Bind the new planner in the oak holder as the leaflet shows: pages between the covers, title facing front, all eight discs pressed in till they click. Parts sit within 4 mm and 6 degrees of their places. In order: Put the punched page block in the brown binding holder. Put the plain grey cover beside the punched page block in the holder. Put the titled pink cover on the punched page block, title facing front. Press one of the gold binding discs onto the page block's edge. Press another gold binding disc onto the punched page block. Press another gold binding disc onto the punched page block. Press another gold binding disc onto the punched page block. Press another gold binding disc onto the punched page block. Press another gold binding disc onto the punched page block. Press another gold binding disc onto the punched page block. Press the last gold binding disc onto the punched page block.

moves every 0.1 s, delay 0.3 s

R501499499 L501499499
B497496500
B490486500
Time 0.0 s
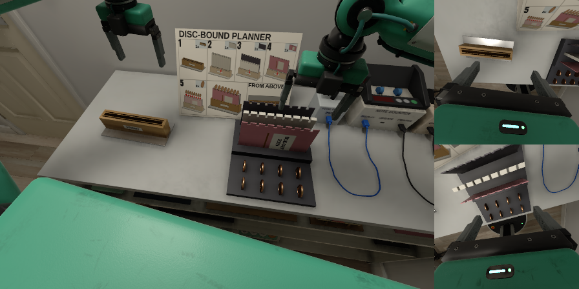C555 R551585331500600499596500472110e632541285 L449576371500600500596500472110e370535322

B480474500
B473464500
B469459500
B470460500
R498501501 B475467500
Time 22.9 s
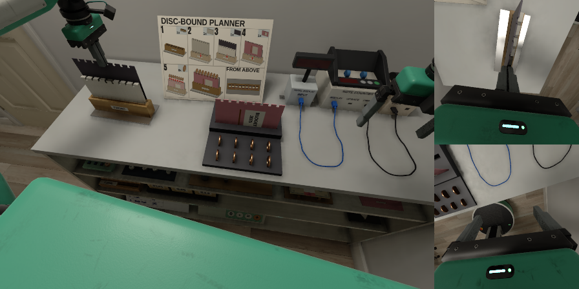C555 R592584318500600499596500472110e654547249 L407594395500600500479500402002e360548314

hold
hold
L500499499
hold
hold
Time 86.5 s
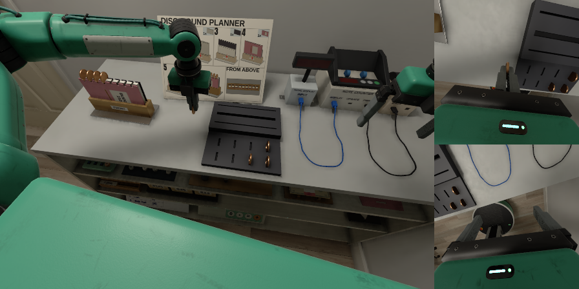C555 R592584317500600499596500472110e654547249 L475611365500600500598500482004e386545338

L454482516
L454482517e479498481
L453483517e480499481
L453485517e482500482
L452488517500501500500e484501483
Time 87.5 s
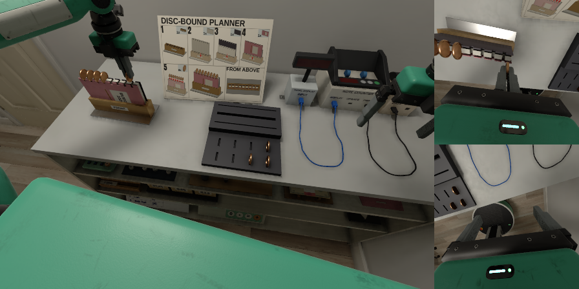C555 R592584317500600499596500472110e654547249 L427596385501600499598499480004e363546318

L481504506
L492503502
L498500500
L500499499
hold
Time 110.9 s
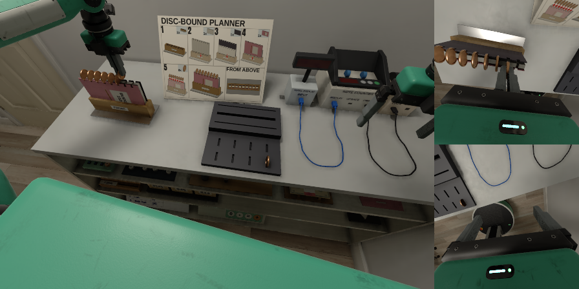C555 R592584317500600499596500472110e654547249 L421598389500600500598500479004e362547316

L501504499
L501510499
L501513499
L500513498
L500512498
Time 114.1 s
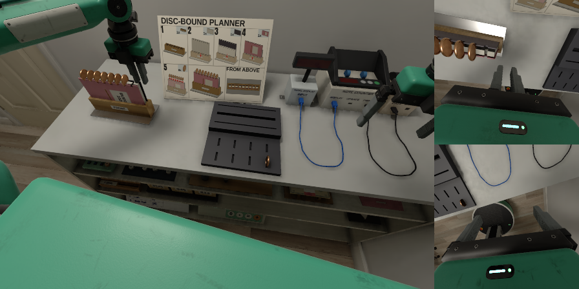C555 R592584318500600499596500472110e654547249 L442600378499600500598501480017e367545322

L548513475e531499524
L548513475e533501524
L548513475500499499500e537502524
L548513475e538502523
L548514474e541503522
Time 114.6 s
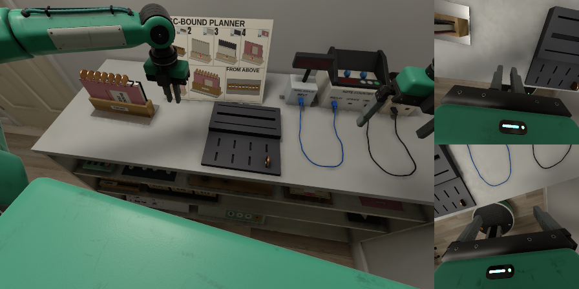C555 R592584317500600499596500472110e654547249 L471608363499600500598501481017e384544336

L547513475e546505521
L548512475e547504519
L548513475500499499500
L547514475
L548513475
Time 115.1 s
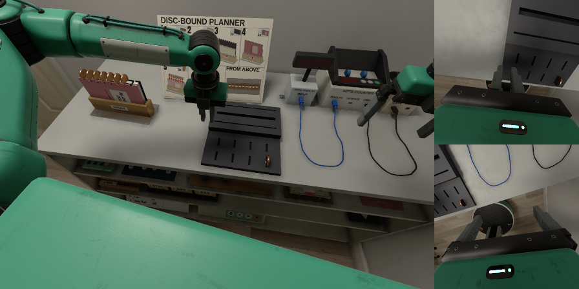C555 R592584317500600499596500472110e653546249 L494615351499600500598501481017e402545346

L547513474e555507508
L547513475
L546513475500499499500
L539511479
L529508484
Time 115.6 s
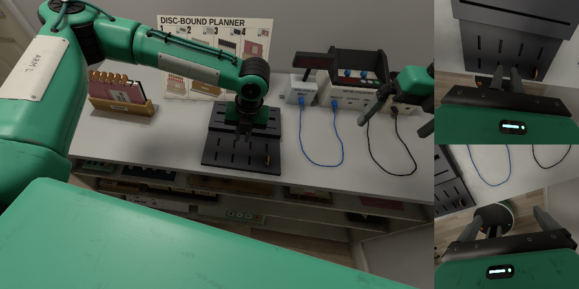C555 R592584317500600499596500472110e653546249 L520623337499600500598501482017e431548352

L515504491
L504500497
L499499499
hold
hold
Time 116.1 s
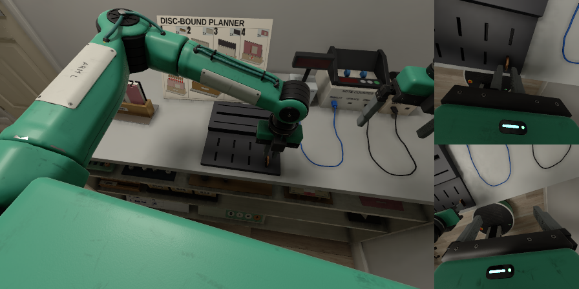C555 R592584317500600499596500472110e653546249 L538629327500600500599500483017e451553352

hold
L498499500
hold
L498499500
hold
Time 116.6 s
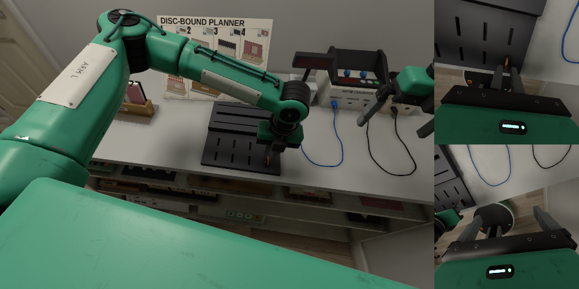C555 R592584317500600499596500472110e653546249 L539629327500600500599500483017e451553352

hold
L499510499
L498521500e503511500
L498521500e503510500
L499515500
L499508499
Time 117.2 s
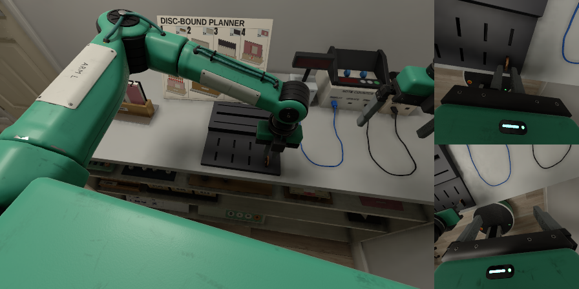C555 R592584317500600499596500472110e653547249 L539630328500600500599500483017e451554352

hold
L499499499
L499499499500500500483
hold
hold
hold
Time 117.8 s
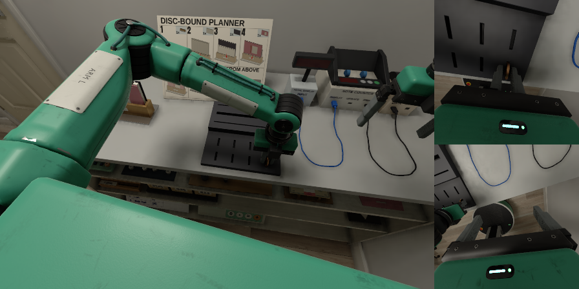C555 R592584317500600499596500472110e653546249 L538638328500600500599500483017e452558352

hold
hold
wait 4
L498489499
L497479500
L490479504
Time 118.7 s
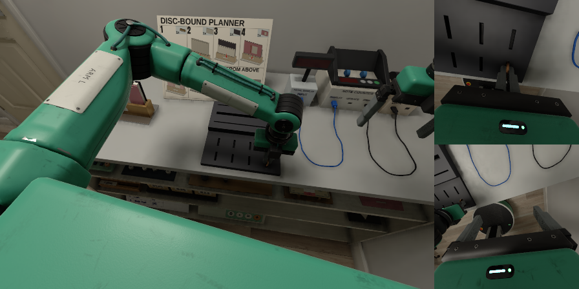C555 R592584317500600499596500472110e653546249 L538637327500600500599500483004e452558352

L481484509
L468485517
L457485522e455488500
L452484524500501500500e451486497
L452484524
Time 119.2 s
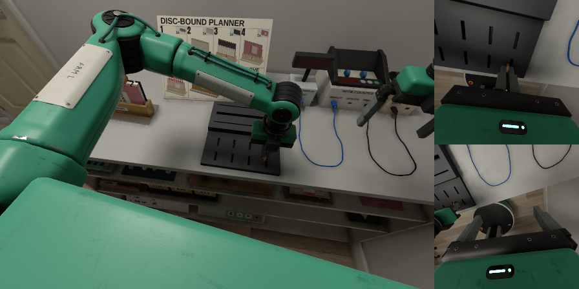C555 R592584317500600499596500472110e653547249 L534630330500600500599500483004e446554353

L452484524
L452483524
L452483525501501501500e452491486
L451484524e455492484
L452484524e456494482
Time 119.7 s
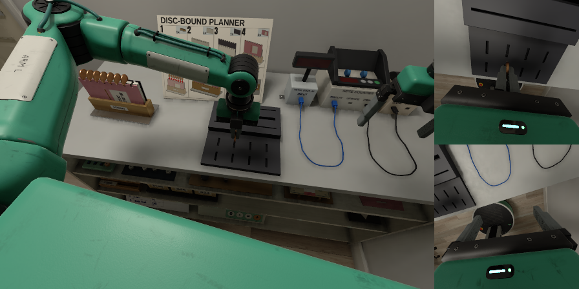C555 R592584317500600499596500472110e653546249 L510621343501600500598499482004e419548351

L452484524e460497481
L451484524e461499479
L452483525e466497479
L452484524500501501500
L453484524
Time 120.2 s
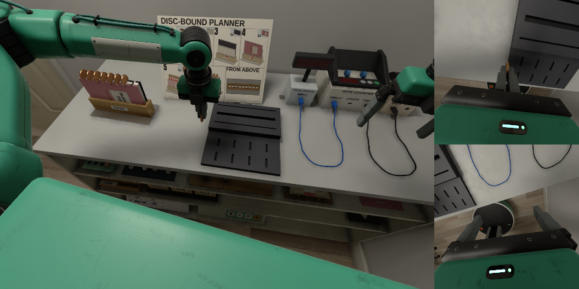C555 R592584317500600499596500472110e654547249 L484613357500600500598500481004e393545341

L452484524
L452484523
L452483524e481497482
L453483524500501501500
L454486523
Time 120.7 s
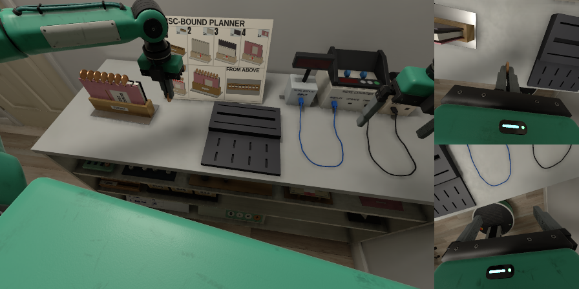C555 R592584317500600499596500472110e654547249 L456604372500600500598500480004e372545327

L456490522
L465497517
L478502510
L491503504
L498500501
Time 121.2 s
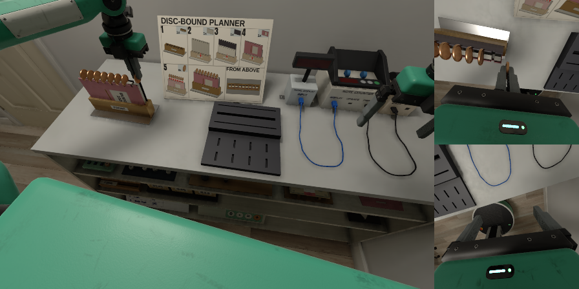C555 R592584317500600499596500472110e654547249 L433597384500600500598500479004e365545320

hold
hold
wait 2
L502499498
hold
hold
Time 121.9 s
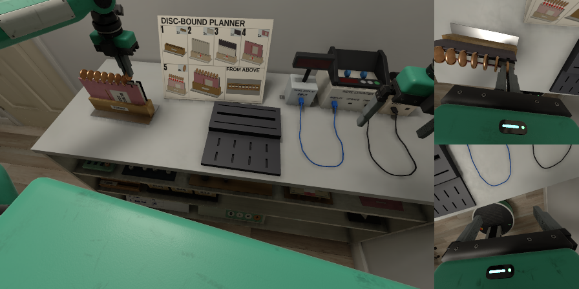C555 R592584317500600499596500472110e654547249 L427598388500600500598500480004e364546319

hold
L500504499
L500509499
L499512499
L499513499
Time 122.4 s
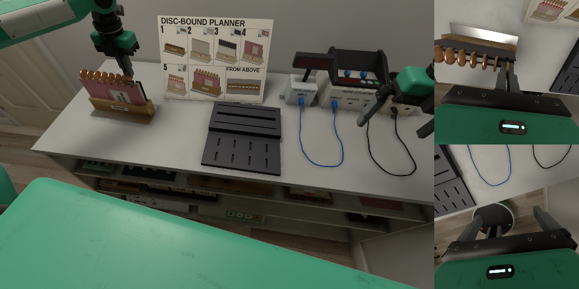C555 R592584317500600499596500472110e654547249 L428598387500600500598500480004e364546319

L500512499e501499501
L500511499e501499501
L500510499
L500511499
L500503499
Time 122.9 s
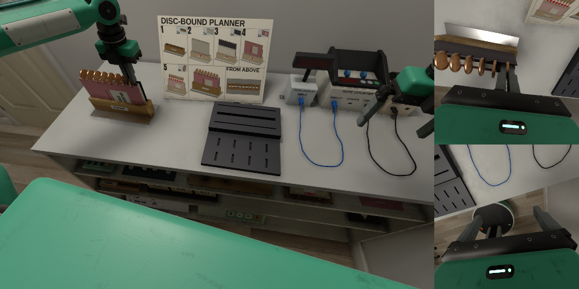C555 R592584318500600499596500472110e654547249 L428604388500600500598500480004e364547319

L499495499
L500493499
hold
hold
hold
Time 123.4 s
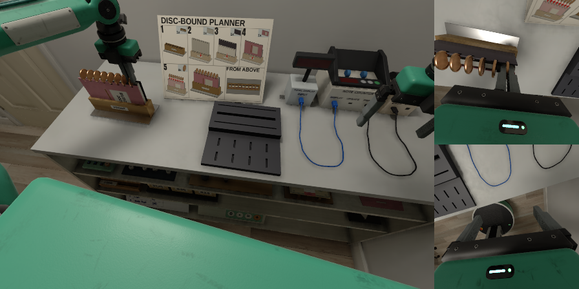C555 R592584318500600499596500472110e654547249 L428603387500600500598500480004e364547319

L500501499
L500505499500500500513
hold
hold
L500499499
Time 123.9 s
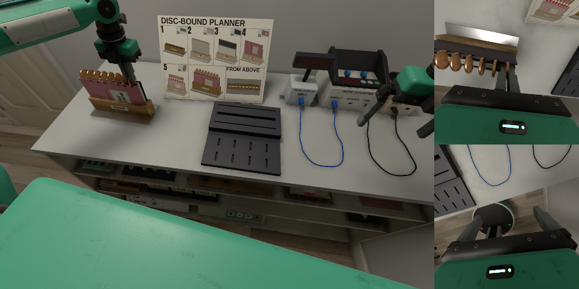C555 R592584317500600499596500472110e654547249 L428604387500600500598500480016e364547319

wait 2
L500489499
L500478499500500500507
L501470499
L501465498500500500511
L500460499e504486502
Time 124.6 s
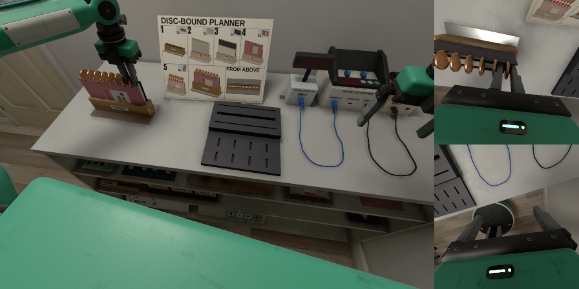C555 R592584317500600499596500472110e654547249 L428601387500600500598500480017e364546319

L500460499500500500506
L500466499
L500475499
L500485499
hold
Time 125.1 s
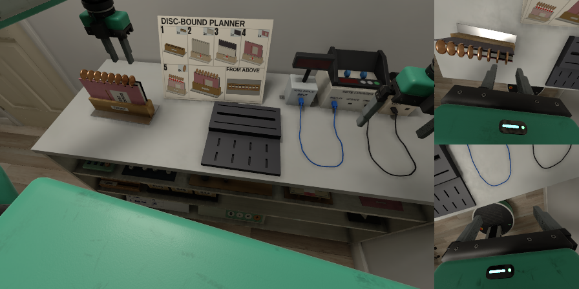C555 R592584318500600499596500472110e654547249 L428584387500600500598500479040e365542319

hold
hold
hold
hold
hold
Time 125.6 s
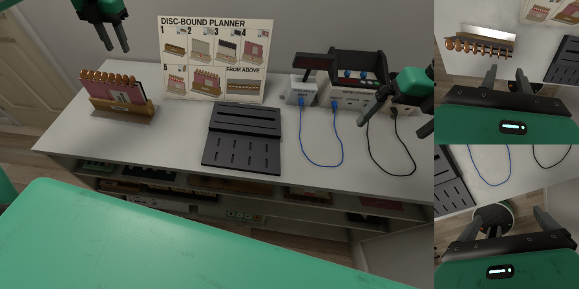C555 R592585317500600499596500472110e654547249 L428577387500600500598500480040e366540319

hold
hold
hold
hold
hold
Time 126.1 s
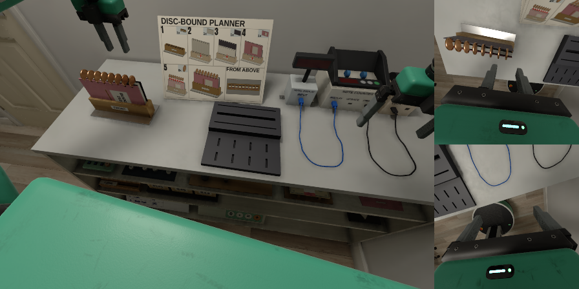C555 R592584317500600499596500472110e654547249 L428577387500600500598500479040e366540319

done
